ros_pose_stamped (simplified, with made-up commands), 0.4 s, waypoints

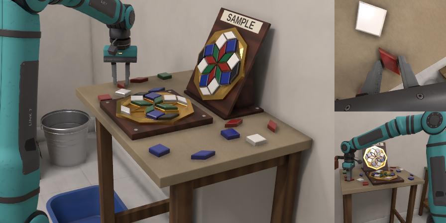R 535 437 22, 0 0 -100, -89 45 0, 31. Camera -67 -995 579, 44 80 -40, 88 -48 1
pose: {position: {x: 0.5353, y: 0.4366, z: 0.0223}, orientation: {x: 0.523, y: -0.852, z: -0.002, w: 0.002}}
gripper: {position: 0.0311}

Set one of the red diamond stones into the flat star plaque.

pose: {position: {x: 0.5353, y: 0.4366, z: 0.0219}, orientation: {x: 0.523, y: -0.852, z: -0.002, w: 0.001}}
gripper: {position: 0.0000}
